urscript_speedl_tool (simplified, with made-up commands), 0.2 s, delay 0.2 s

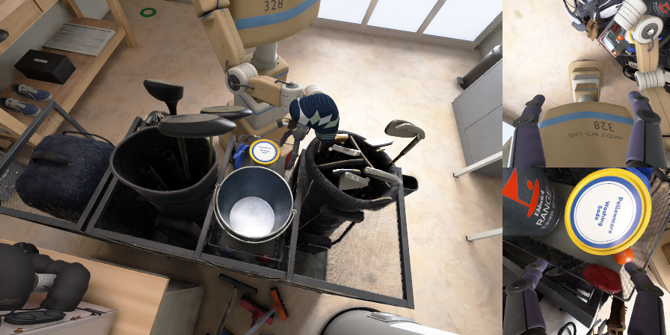R 150 746 425, -27 88 -38, -11 37 92, 121, tips 0 -69 146, 0 69 146. L 235 336 734, 0 100 0, -84 0 -54, 126, tips 0 75 146, 0 -74 147. Camera 1612, 2 90 44, 100 -3 0

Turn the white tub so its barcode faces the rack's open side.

right: speedl(in_tool([0.054, 0.041, 0.076, -0.35, 0.44, -0.32]), a=5)
right: rq_move(9)
right: set_thumb([0.000, 0.000, 0.000])
right: set_index([0.000, 0.000, 0.000])
left: speedl(in_tool([0.000, 0.000, 0.000, 0.00, 0.00, 0.00]), a=5)
left: rq_move(0)
left: set_thumb([0.000, 0.000, 0.000])
left: set_index([0.000, 0.000, 0.000])
